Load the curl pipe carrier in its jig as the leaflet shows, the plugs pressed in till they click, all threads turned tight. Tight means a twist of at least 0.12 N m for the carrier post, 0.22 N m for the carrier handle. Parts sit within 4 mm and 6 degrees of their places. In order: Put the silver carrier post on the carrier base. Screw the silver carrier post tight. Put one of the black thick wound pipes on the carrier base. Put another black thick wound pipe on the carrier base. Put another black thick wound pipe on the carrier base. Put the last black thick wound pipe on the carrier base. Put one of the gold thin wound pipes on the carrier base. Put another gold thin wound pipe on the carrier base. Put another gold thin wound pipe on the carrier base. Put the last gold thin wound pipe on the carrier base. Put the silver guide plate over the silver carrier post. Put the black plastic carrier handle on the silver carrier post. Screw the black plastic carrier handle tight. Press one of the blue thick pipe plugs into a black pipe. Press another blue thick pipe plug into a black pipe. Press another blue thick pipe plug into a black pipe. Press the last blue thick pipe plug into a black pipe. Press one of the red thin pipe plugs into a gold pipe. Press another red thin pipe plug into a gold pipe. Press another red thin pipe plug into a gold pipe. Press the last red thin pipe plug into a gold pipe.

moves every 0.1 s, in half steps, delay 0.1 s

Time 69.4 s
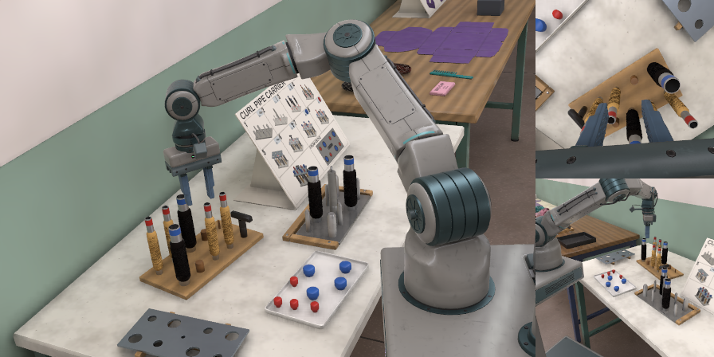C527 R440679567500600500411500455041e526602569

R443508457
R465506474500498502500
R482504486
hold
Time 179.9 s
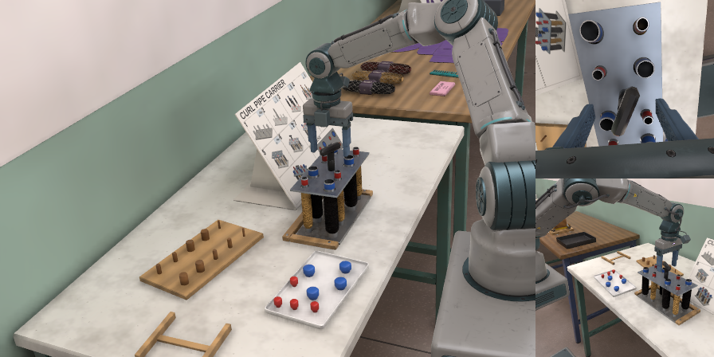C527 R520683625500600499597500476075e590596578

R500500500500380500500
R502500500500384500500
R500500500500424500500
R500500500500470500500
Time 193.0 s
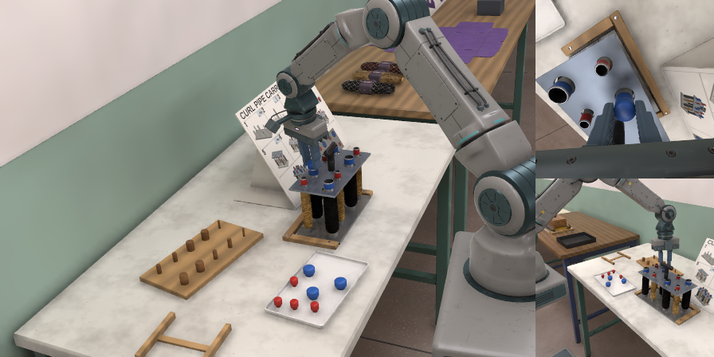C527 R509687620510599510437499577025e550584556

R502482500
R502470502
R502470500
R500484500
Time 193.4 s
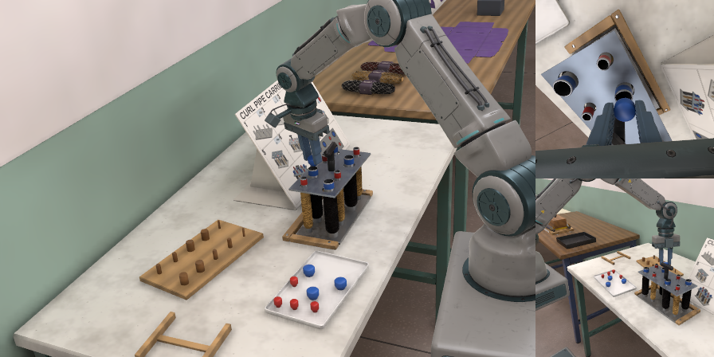C527 R510683620511599509437500577025e551582555

hold
hold
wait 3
R498500500
hold
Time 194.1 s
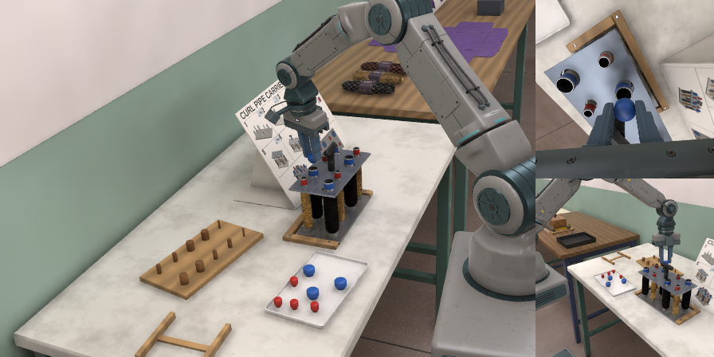C527 R509682620511599509437500577025e552582555

hold
hold
R500514498
R500526498
R500530498
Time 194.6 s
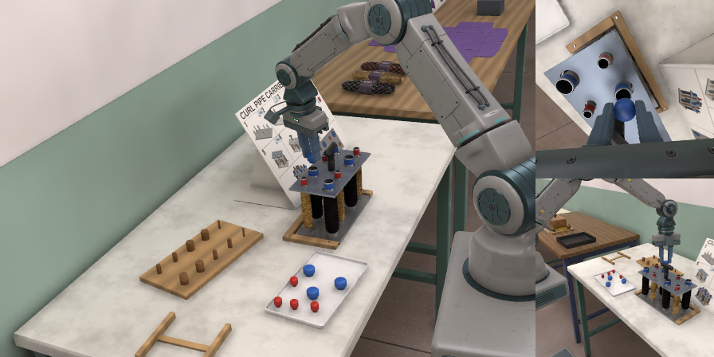C527 R509684620511599509437500577025e551582555

R500524500e499510510
R502524500e501510512
R502530500
R502536500
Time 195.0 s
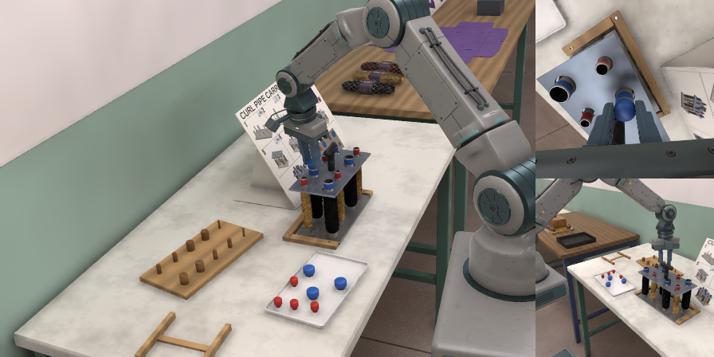C527 R509687620510599510437499577025e551583556

R502540500
R504542500
hold
hold
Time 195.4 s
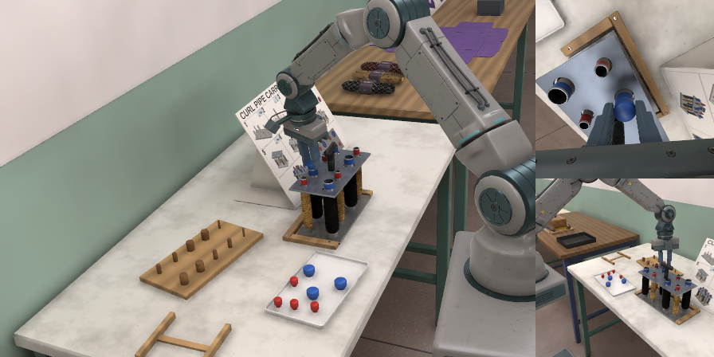C527 R509688620510599511436498577026e551584556

hold
R504530498
R504522498
R502514498494500499500
R502508498494500501500
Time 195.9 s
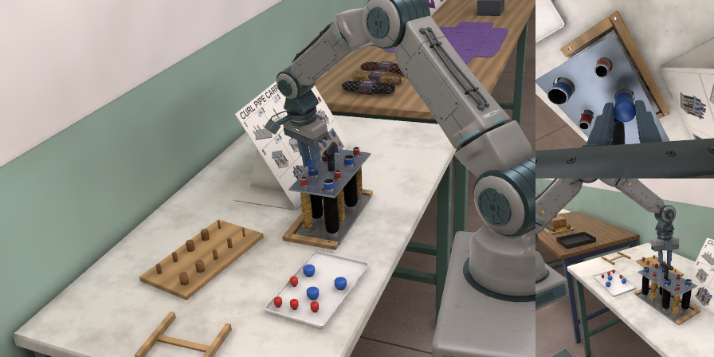C527 R509688620510599510436498577025e551583556

R500506498491500507500
R502504500491500511500
R502504500491502511500
R502504502491500509500
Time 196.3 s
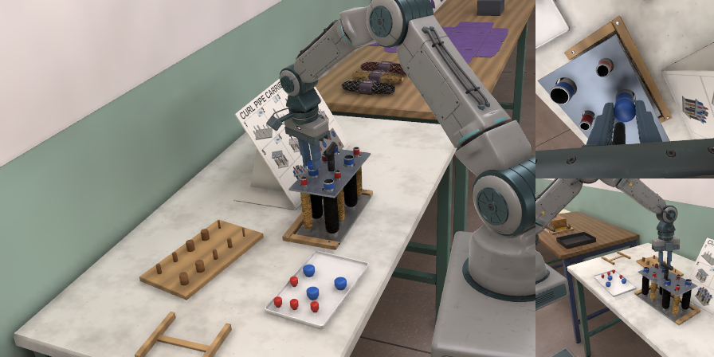C527 R509688619506600505436500577025e553584558

R502504500493500507500
R502506500495500506500
hold
hold
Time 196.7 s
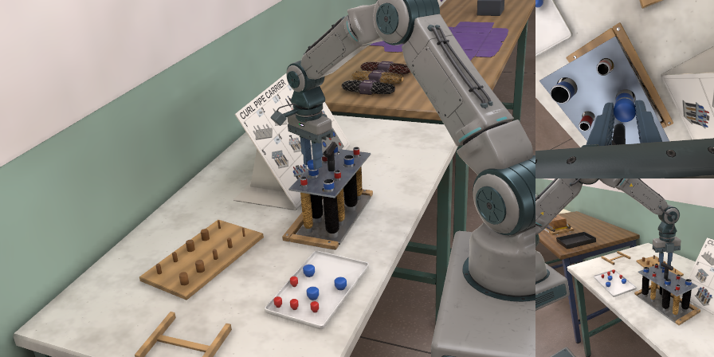C527 R509687620500600501437499577025e556584560

R500514500
R502522500
R502530500
R502536500
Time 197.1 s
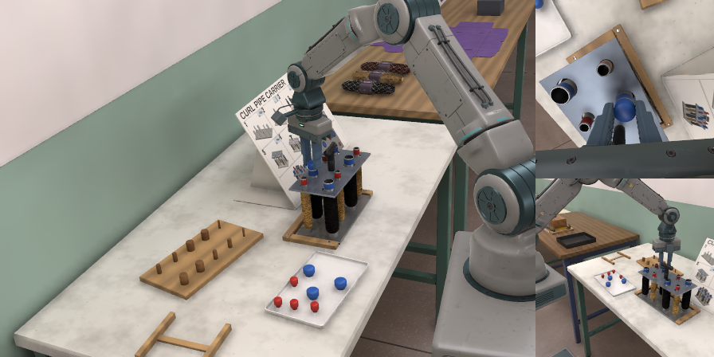C527 R509689619500600501437499577026e556584560

R502530502
hold
hold
R502516500
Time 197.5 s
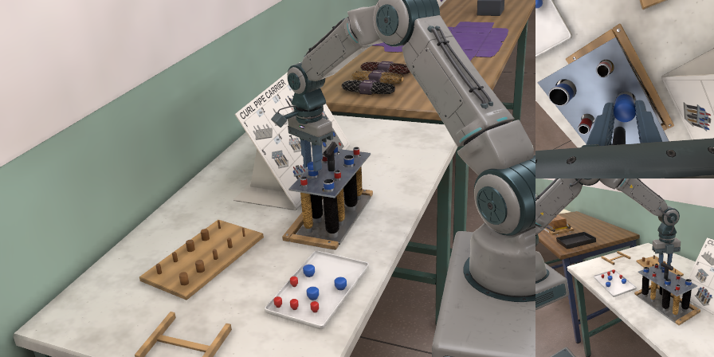C527 R509689619500600501437499577025e556585561

R502506500500500498513
R502504500
hold
hold
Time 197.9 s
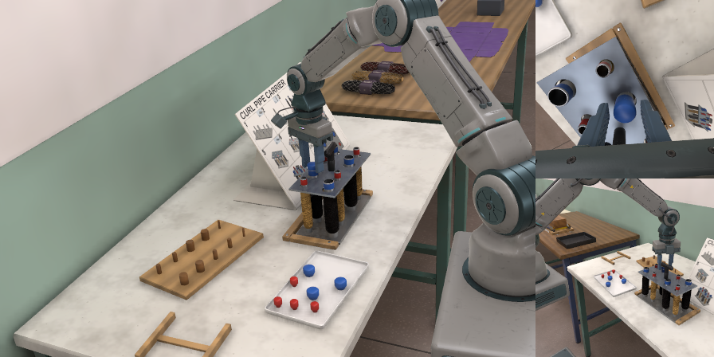C527 R509689619501600500437500577038e556584560

R500496500
R500488502500496500500
R500476498500490500505
R499466488500482500500
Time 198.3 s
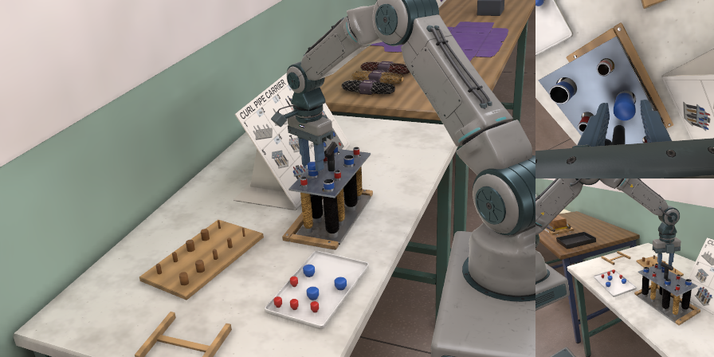C527 R509688620501600501435500576038e556584560

R497464473500472500500
R490478445500466500500e519470476
R488500416500464500500e514466467
R486522398500466500500
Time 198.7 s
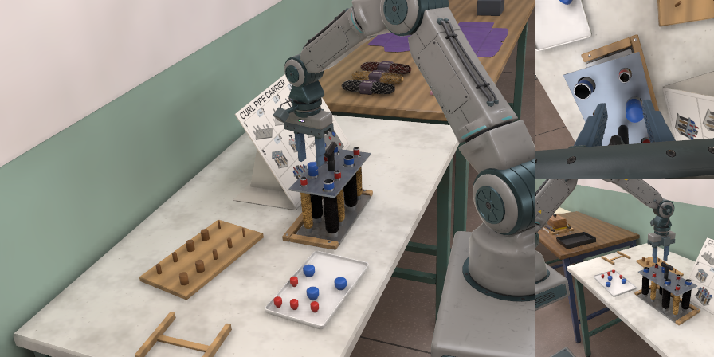C527 R508682608500600501418500558043e560577554

R483536389498468500500
R483548387498470500500
R485554389500472500500
R486558394500470500500
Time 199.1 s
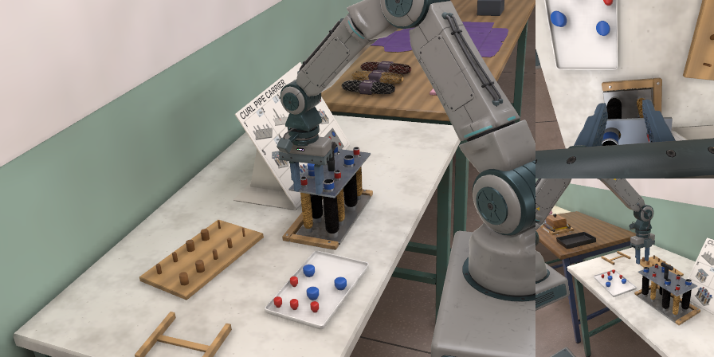C527 R504692584500600501407500538043e557573546

R485564400500468500500e471508489
R486570414500468500500e466518500
R490572430498468500500
R493562455498472500500
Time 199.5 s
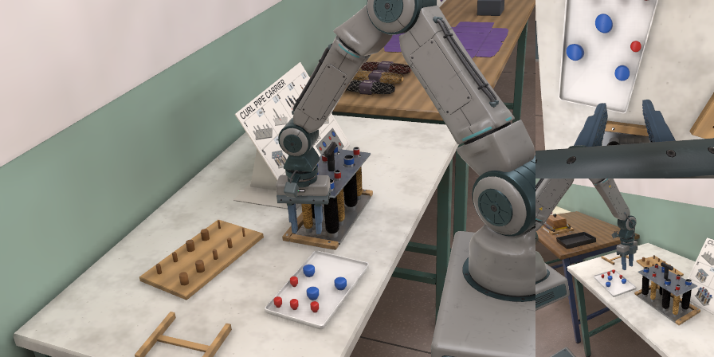C527 R502706565500600500401500514043e549576545

R497550475500478500500
R499534490500484500500
R500522496500490500500
R500510502
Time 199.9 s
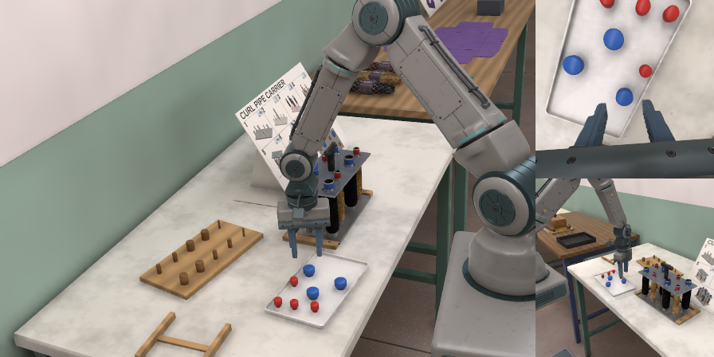C527 R501714562500600500400500502043e545580547

hold
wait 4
R502500500
hold
hold
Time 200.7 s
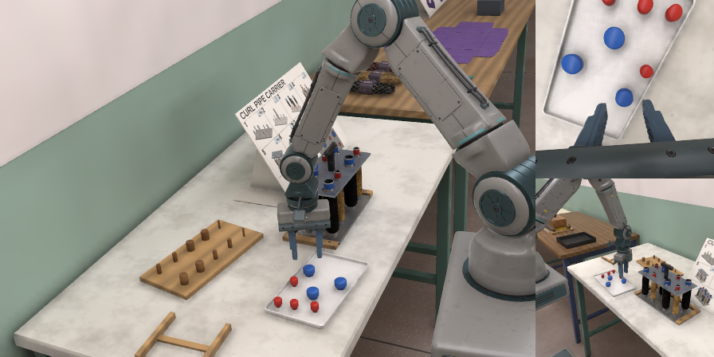C527 R501715562500600500400500501043e544580547

hold
R500512500
R500526502
R500536502
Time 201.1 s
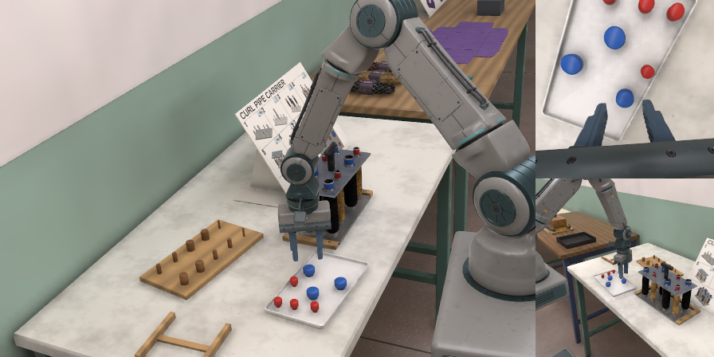C527 R502717562500600500400500501043e543582548

R500540500
R500532500
R500520500
R500510500
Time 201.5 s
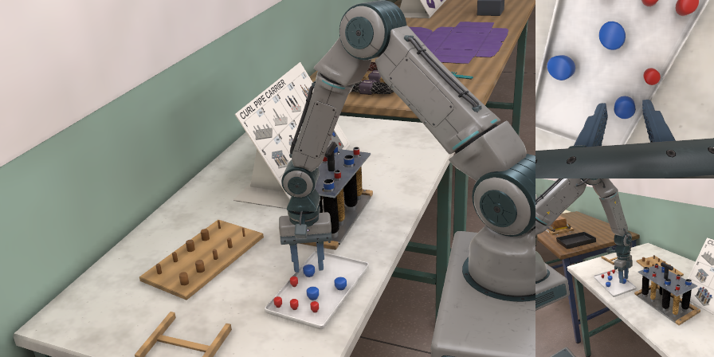C527 R502724562500600500400500501043e539586550

R500504500
hold
R500500500500500500460
R500500500500500500460
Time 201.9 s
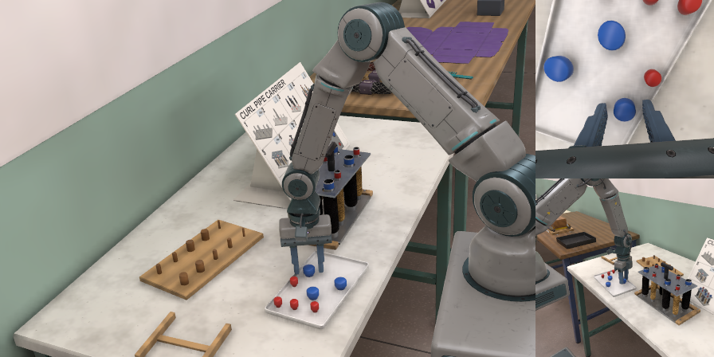C527 R502725562500600500400500501043e539587550

R500500500500500500462
hold
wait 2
R500484500
R502462500
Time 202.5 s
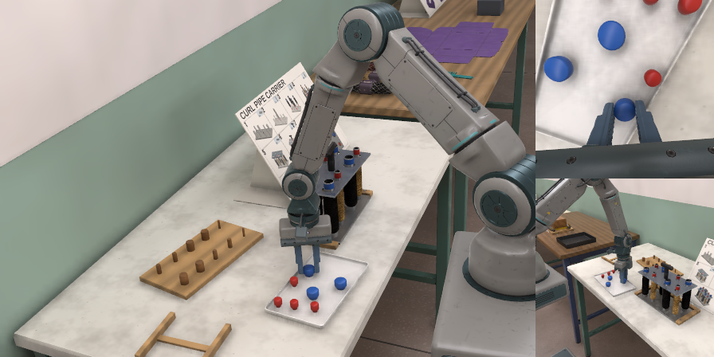C527 R502725562500600500400500501025e539586550

R504426504
R505400511
R507382527e577440481
R511380544e580448485
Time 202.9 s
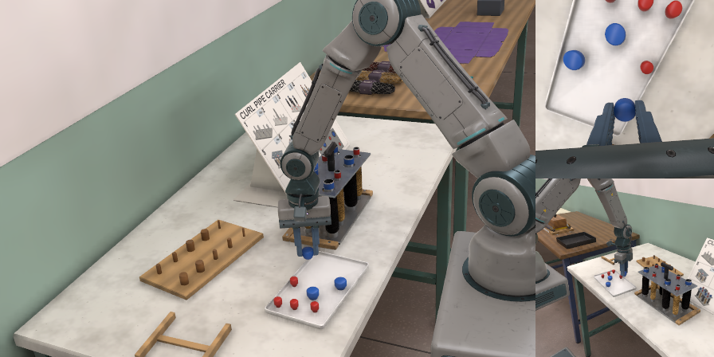C527 R502707564500600501400500501025e552574545

R517386562500498500500
R521398579500494500500
R525414598498492500500
R528430610498492500500
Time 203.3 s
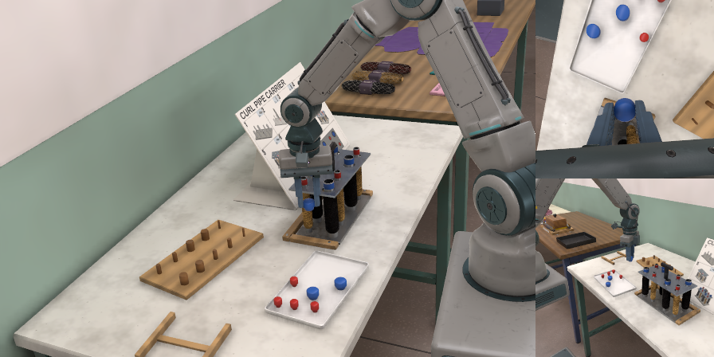C527 R506684579500600501400500498025e565568544

R530446620500492500500
R530458622502492500500e523524547
R532468626502494500500
R533476629500494500500
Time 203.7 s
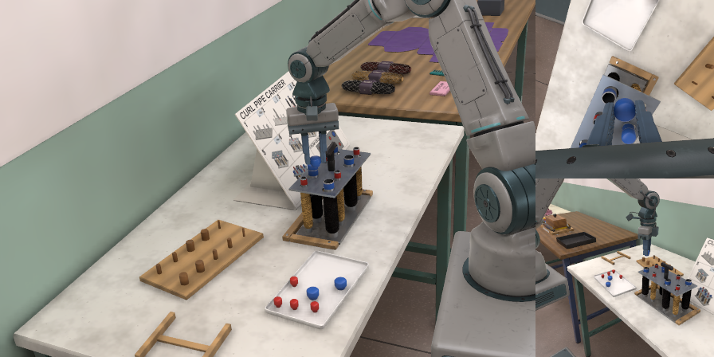C527 R512672604500600500400500493025e570573553

R533484629500494500500
R531492628502494500500
R534508627502494500500
R531524616500492500500e498582570
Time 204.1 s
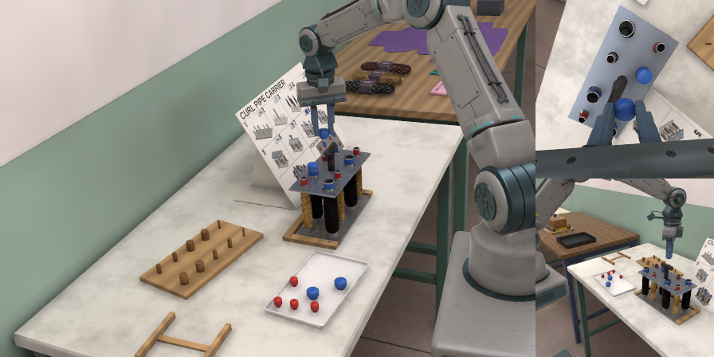C527 R518669629500600500401500489025e570582564

R522542589e497576558
R513552558502496500500e495560540
R505544527e495536522
R501530508
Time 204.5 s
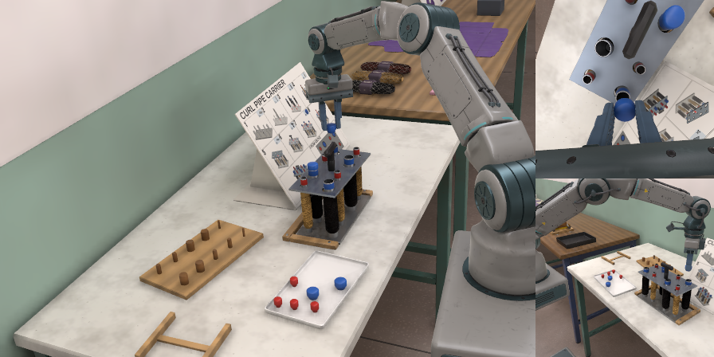C527 R523677649500600499401500484025e569598576

R500514502
hold
hold
hold
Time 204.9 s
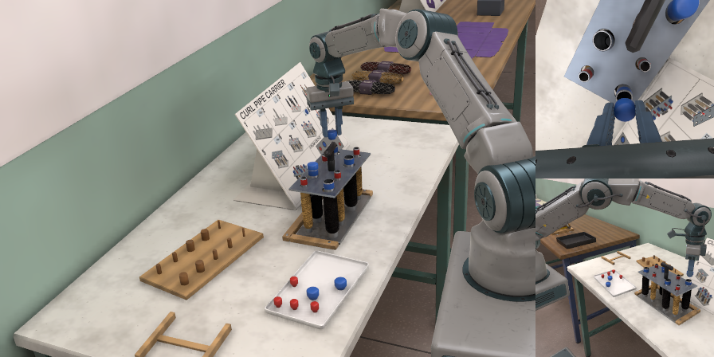C527 R523682650500600500401500484025e569600578

R500510500
R502524498
R502528498
R500524500
R500522500
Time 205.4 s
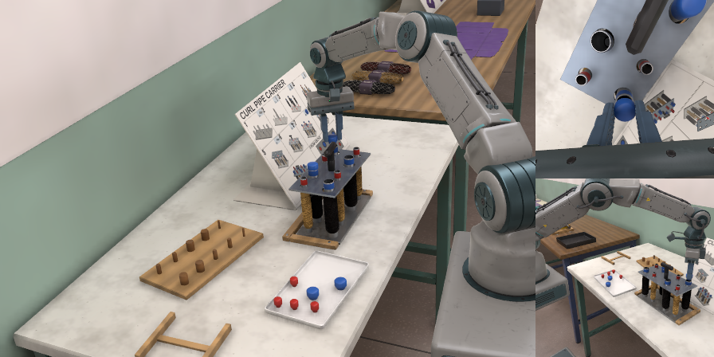C527 R523686649500600500401500484025e569601578

R500522500
R500528500
R500532500
hold
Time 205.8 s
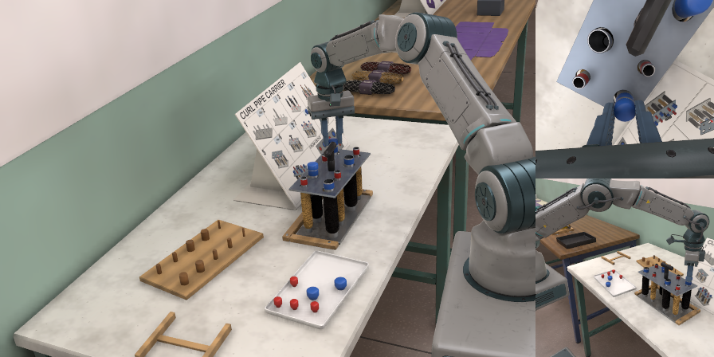C527 R523689650499600501401499484025e569602579

hold
R500514500
R500508498498500498513
R502506498
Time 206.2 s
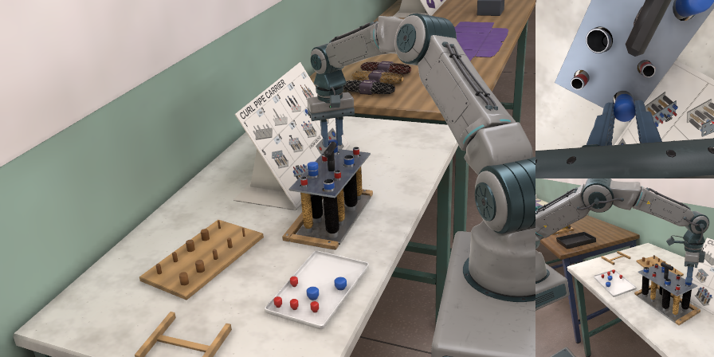C527 R523689649500600501401500484038e569602579

R500502500
hold
R500496500
R500484500
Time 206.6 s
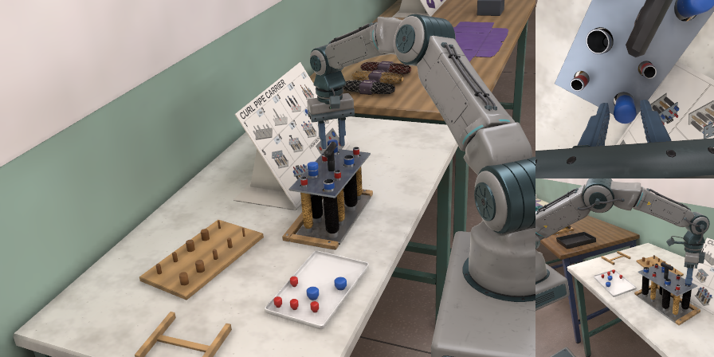C527 R523689649500600500401500484038e568602579

R500464498
R499434492
R498410480500500500505
R496412445500498500500e521428456
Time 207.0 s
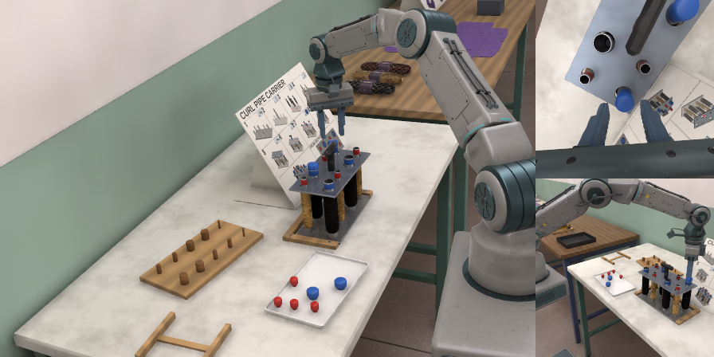C527 R523679649500600500401500484038e569599577

R496432411500496500500
R495474389500492500500
R492514380500492500500
R492538378498492500500
